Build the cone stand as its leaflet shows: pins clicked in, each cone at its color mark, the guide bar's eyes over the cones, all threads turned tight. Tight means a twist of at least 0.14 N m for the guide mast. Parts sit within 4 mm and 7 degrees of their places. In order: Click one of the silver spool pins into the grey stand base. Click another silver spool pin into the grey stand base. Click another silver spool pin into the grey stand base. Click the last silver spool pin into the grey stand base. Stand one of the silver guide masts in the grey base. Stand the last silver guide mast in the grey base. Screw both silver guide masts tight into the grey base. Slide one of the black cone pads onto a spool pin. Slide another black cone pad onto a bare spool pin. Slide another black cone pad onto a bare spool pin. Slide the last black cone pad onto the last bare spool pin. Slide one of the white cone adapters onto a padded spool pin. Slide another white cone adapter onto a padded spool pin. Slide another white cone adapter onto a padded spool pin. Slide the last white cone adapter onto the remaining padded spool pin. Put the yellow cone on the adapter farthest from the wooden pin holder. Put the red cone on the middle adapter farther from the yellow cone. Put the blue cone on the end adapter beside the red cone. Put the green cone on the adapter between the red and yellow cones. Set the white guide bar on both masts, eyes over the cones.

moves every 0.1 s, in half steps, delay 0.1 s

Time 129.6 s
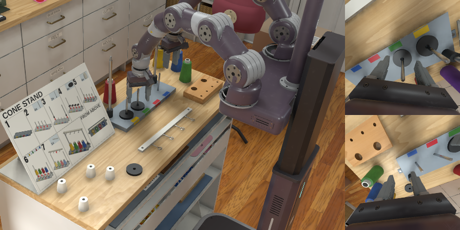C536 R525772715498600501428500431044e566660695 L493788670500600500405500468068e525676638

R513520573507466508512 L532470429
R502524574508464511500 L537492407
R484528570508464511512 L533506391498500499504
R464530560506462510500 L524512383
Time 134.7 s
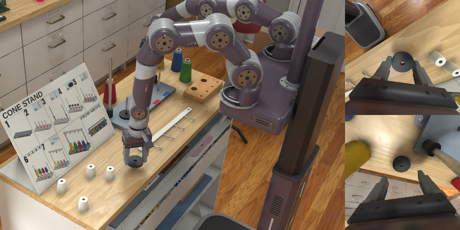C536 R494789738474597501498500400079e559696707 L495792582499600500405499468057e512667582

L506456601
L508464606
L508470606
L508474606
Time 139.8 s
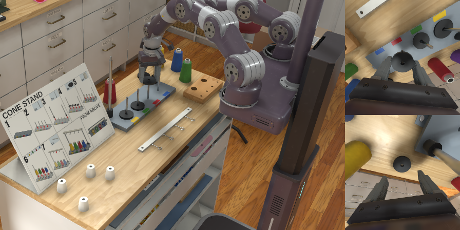C536 R494789739474597501498500400079e559696708 L503776688500600500405500468057e534673645

L504532497
L504554497
L504568497
L502570496
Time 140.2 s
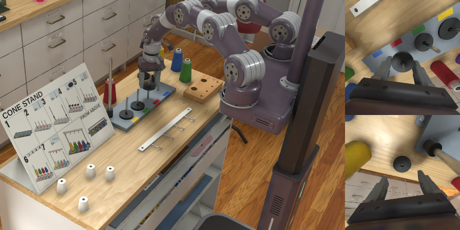C536 R494789739474597501498500400079e559696708 L503784688500600499405500468057e533678646

L502558496
L502538496
L504522497
hold
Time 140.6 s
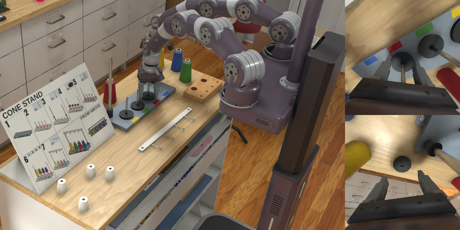C536 R494789739474597501498500400079e559696707 L503795688500600500405500468057e532688647

hold
L502498496
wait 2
R502508496
R502520496
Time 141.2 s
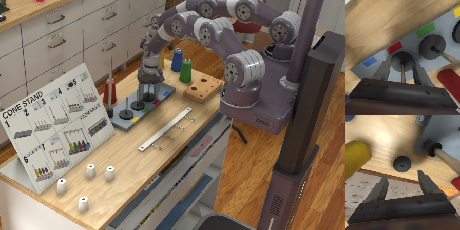C536 R494789739474597501498500400079e560696708 L503796688499600500405499468057e532689647

R503532495
R503542495
R502540496
R502532496
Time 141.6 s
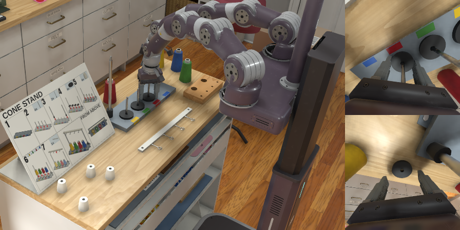C536 R494797738474597500498500400079e560703707 L503796688499600500405499468057e532689647

R502520496
R504512497
hold
hold
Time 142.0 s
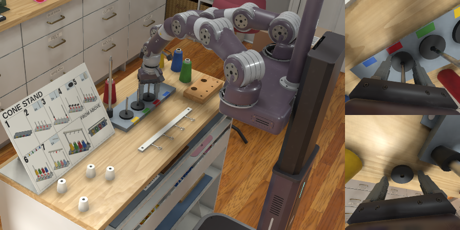C536 R494802738474597500498500400079e560710707 L503796688499600500405499468057e532689647

R502498496500500500470
R502498496
hold
hold
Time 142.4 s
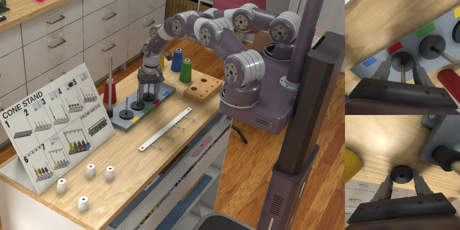C536 R494802738474597500498500400055e560711707 L503796688499600500405499468057e532689647

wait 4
R503494495
R504494493
hold
hold
hold
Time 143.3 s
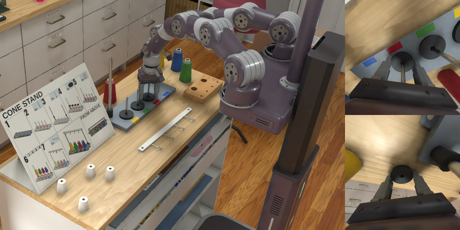C536 R494802738474597500498500400055e560710707 L503796688499600500405499468057e532689647

L501498498500500500510
hold
hold
hold
R504490497 L501490498
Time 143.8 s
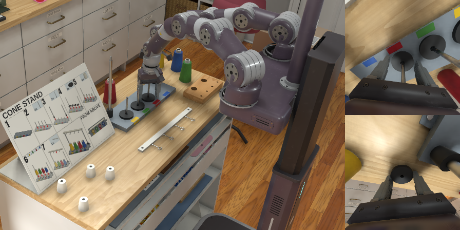C536 R494802738474597500498500400055e560710707 L503796688500600500405499468067e532689647

R504476497 L502474496
R514460498502504501500 L502452496
R532448498500508500500 L503430495
R552440499500516500500 L502410487
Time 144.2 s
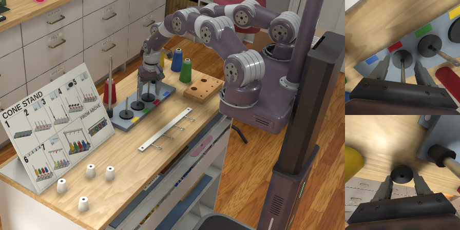C536 R495798738474596501497500400055e560703707 L503791688499600500405499468067e533685647

R567438499498526499500 L501398476
R575438497499534497500 L500402455500498500500
R577438493499538497500 L499420433498496499500
R572438484499538497500 L498448412498494499500
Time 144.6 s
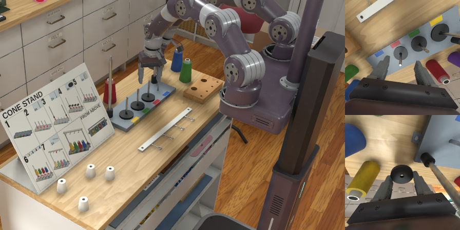C536 R507785738474596506480500402055e564681707 L503772683499600500405499467067e534666642

R568438471498538499500 L496476398
R558438455498540499500 L493496387498494499500
R547440440499540497500 L491508382498494499500
R532444429499540497500 L488512383500494500497
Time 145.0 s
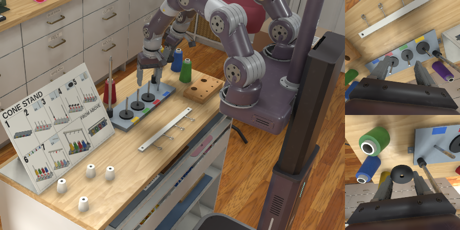C536 R521773733476596512453500412055e571662703 L502766663499600500407499464067e533654631

R518448422501540498500 L481514384500494500500
R496456422501538498500 L477514387498494499500
R471466428498538499500 L473514387498494499500
R450480438498534499500 L470516388498494499496
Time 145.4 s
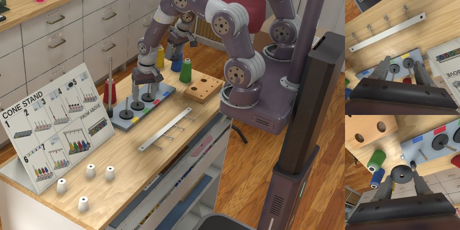C536 R525762718481596519430501428055e574650690 L498768640500600501408500460064e528651619

R440494451500528500500 L465514389
R443506466499518502500 L463514389497496501500
R463514480499508502500 L462514390497494501500
R483512489 L463514393497494501497
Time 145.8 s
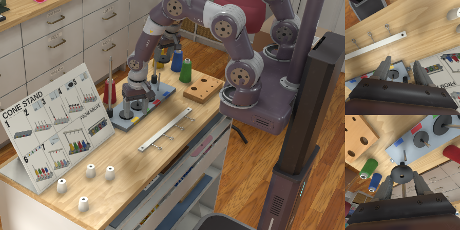C536 R513760708486597522417501444055e568654682 L491772617500600501410501457060e521652605

R495504496 L464514391499494502500
L462512390499494502500
L464512391497494501500
L462514390497494501500
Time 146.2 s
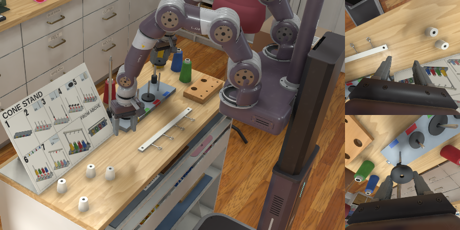C536 R511762706486597522417500444055e566656682 L483775595500600501412501453057e515655591

L461514392497494501500
L463514393497494501500
L462512390497494501500
L462512390497494501500
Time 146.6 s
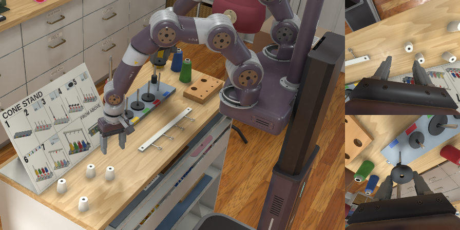C536 R511762706486597522417500444055e566656682 L474778573501600501414501450057e511661576

L463512393497494501500
L463514393
L464514391499496502500
L467512399
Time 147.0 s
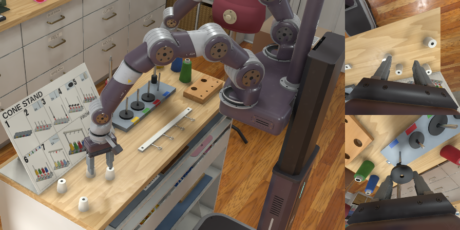C536 R511762706486597522417500444055e566656682 L466781550501600501416501446057e509670563

L470510412
L476508430497498501500
L485504453
L493502472
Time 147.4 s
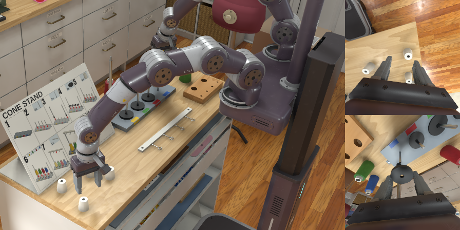C536 R511762706486597522417500444055e566656682 L459783532501600501416501445057e508681553

L499500488
hold
L502498501499500502500
hold
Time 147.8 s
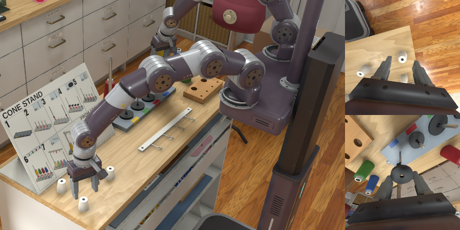C536 R511762706486597522417500444055e566656682 L458784528500600500417501445057e508684551

hold
hold
hold
R503500504 L505496503
R502500505
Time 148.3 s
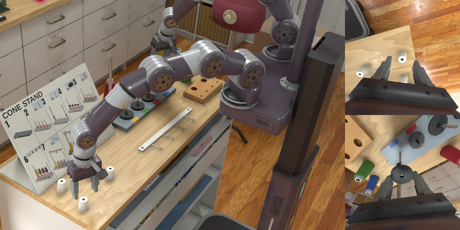C536 R511762706486597522417500444055e566656682 L458784528500600500417500445057e508683551

L505496504
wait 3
L503498499
hold
hold
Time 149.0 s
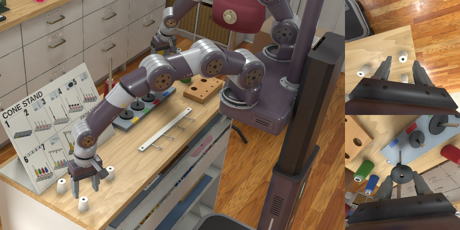C536 R511762707486597522417500444055e566656682 L458784529500600500417500445057e508683552

hold
R506508496
R511520492
R512534490
R510544494
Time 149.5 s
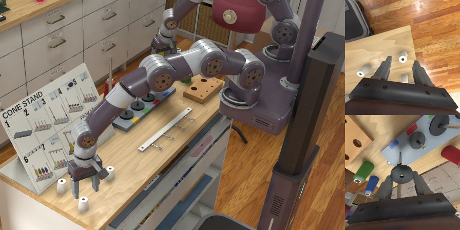C536 R511765706486597522417500444055e566657682 L458784529500600500417500445057e508683552

R508542497
R504530500
R502522501
R502516501
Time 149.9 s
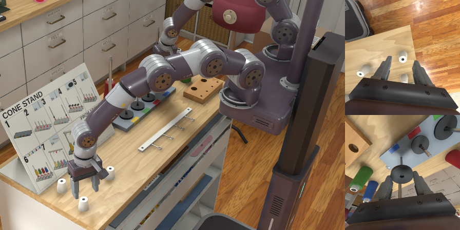C536 R512773705486597522417500444055e564663682 L458784529500600500417500445057e508683552

R504508500
hold
hold
hold
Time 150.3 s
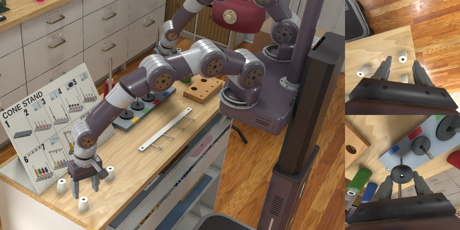C536 R512775705486597522417500444055e563665682 L458784529500600500417500445057e508683552

hold
R502516501
R502534501
R502556501
R502570501
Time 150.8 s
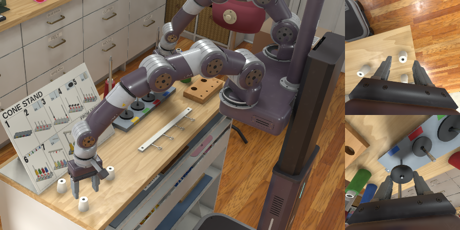C536 R512779705486597522417501444055e562668682 L458784529500600500417500445057e508683552

R502572501
R502562501
R503542499
R504524500
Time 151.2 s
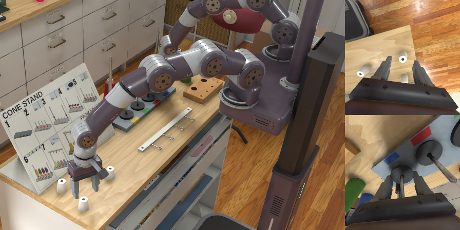C536 R512793705486597522417501444055e559680683 L458784529500600500417500445057e508683552

hold
hold
hold
L498508504
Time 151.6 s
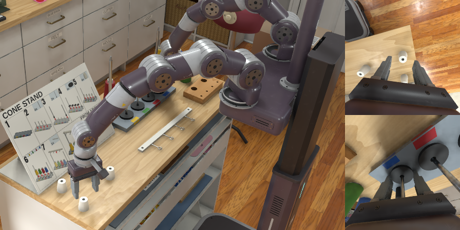C536 R512797705486597522417500444055e559683683 L458784529500600500417500445057e508683552

L495520506
L496538507
L497548505
L501550503
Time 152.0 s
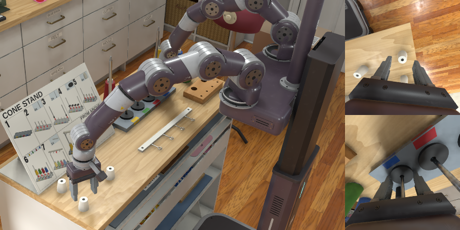C536 R512797705486597522417500444055e559683683 L457788529500600500417500445057e507688552

L502540501
L504526502
L504514502
hold
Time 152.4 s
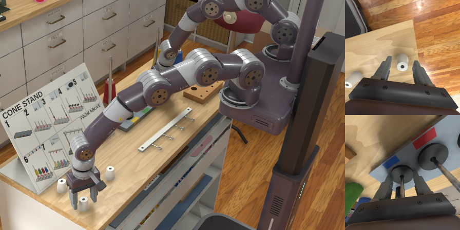C536 R512797705486597522417500444055e559683683 L457798530500600500417500445057e506696552

hold
hold
L503496499500500500470
hold
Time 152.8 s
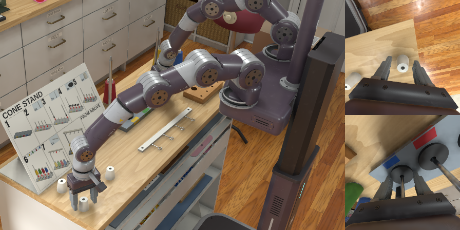C536 R512797705486597522417500444055e559683683 L457798530500600500417500445057e506697552

hold
L504498502
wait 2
R503500499500500500512
hold
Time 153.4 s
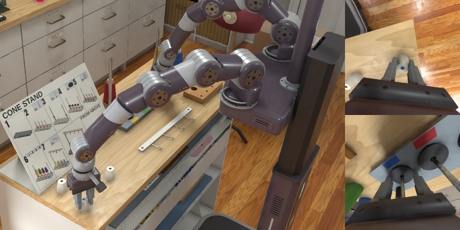C536 R512797705486597522417500444055e559683683 L457798530500600500417500445031e506697552

R502498501
hold
R502490501 L502490501
R503476499 L504476502
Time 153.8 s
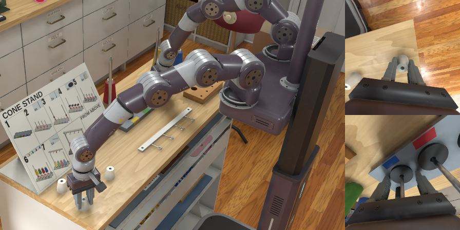C536 R512797705486597522417500444067e558683683 L457798530500600500417500445031e506697552

R504456500 L505462512
R506436501 L513456533
R507418504500498500500 L518452555
R512404508500494500500 L525450577
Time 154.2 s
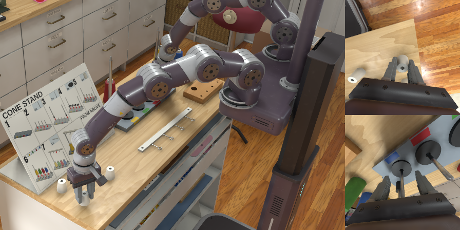C536 R512788705486597522417500444067e560676683 L458792533500600500417500445031e506689554

R520400514500492500500 L528452594
R532410522500492500500 L531456602
R543432530498492499500 L532458604
R554460540499492497500 L532460604
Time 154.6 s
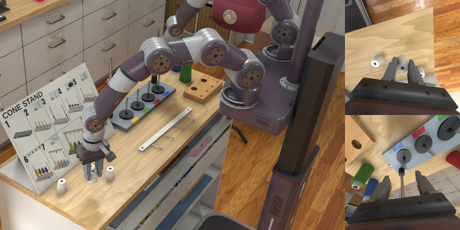C536 R516769707484596521420500440067e567658683 L463783551500600499417499445031e507673564

R553486555501492498503 L530462603
R543500572501492498500 L530462603
R524506587500492500500 L532460604
R506508598500490500500 L531460606
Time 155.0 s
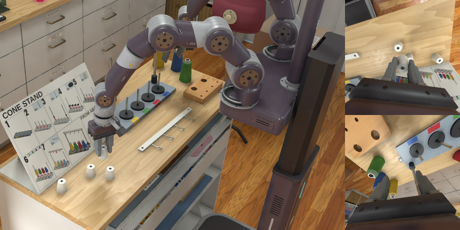C536 R525764718483597520424500435070e573652690 L469775572500600499417499445031e510662577

R487506605500490500500 L532462607
R473506605500490500500 L532466607
R465506603502490501500 L532468607
R463506600502490501500 L532472609
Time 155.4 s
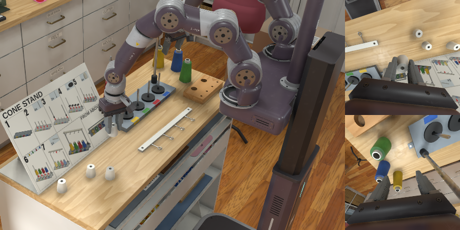C536 R523766739482597518429500430070e572658703 L475768594500600499417499445031e515653590

R463506589502492501500 L530478608
R467504577502494501500 L532482609
R476502559502496501500 L532486607
R483500540 L532490609
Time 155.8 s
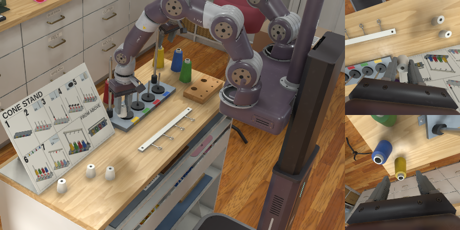C536 R515768758481597517433500426070e570670713 L481763616500600499417499445031e521649603

R489500522 L532494609504500502500
R496498509 L532498609
L532500609503500499500
L532500609
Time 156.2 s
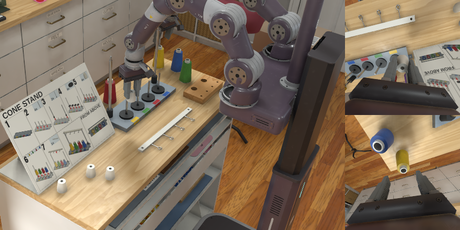C536 R512768765481597517434500425070e569676716 L488762639499600499417499445031e526650616

L531500611
L531500611
L531500611
L532500609
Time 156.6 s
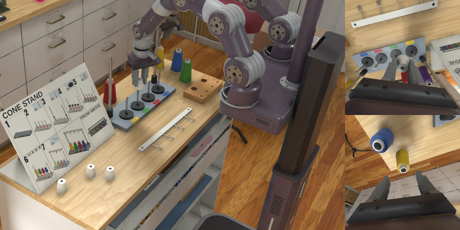C536 R512768765481597517434500425070e569676716 L494762662500600499417499445031e530654629

L531500602
L528500589
L520500568
L513498546
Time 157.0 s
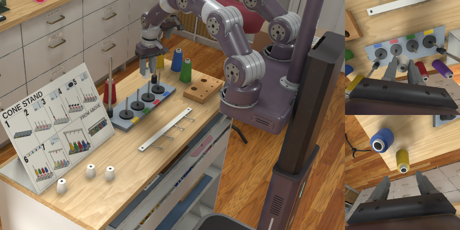C536 R512768765481597517434500425070e569676716 L501762683500600499417499445031e534661640

L507498526
L504498511
hold
hold
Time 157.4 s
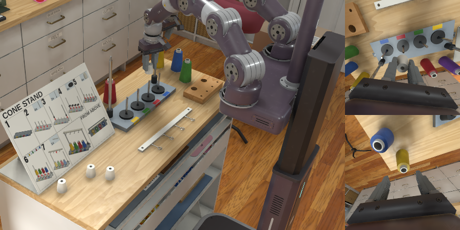C536 R512768765481597517434500425070e569676716 L503762690500600500417500445031e535665643

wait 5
L500498496
R501496494 L499498493
hold
R501498494
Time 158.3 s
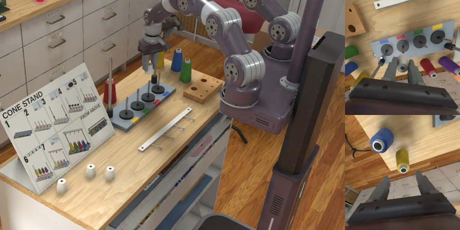C536 R512768764481597517434500425070e569676716 L502762690500600500417500445031e535665643

hold
hold
hold
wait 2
L505510489
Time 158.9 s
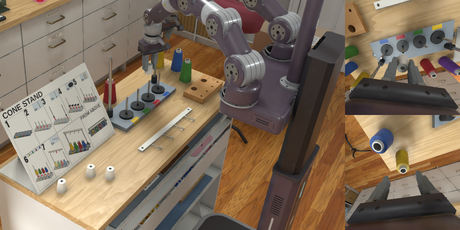C536 R512768764481597517434500425070e569675716 L502762690500600500417500445031e535665643

L510520485
L510530485
L506534492
L504534493
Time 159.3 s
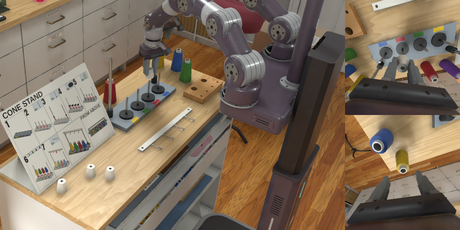C536 R512768764481597517434500425070e569675716 L504767688500600500417500445031e535666643

L502528496
L502530496
L501540498
L499556497
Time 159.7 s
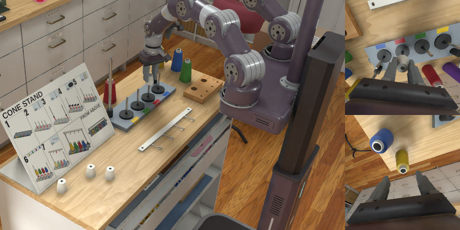C536 R512768764481597517434500425070e569675716 L504775687500600499417500445031e534670644

L499566497
L502562496
L502550496
L502532496
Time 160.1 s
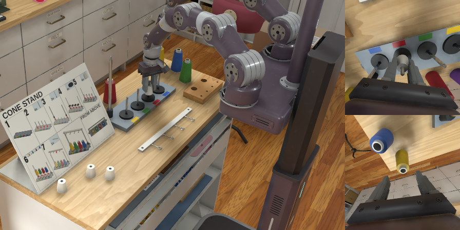C536 R512768764481597517434500425070e569675716 L504788687500600499417500445031e533681646

R502496496 L502518496
L501506498
hold
hold
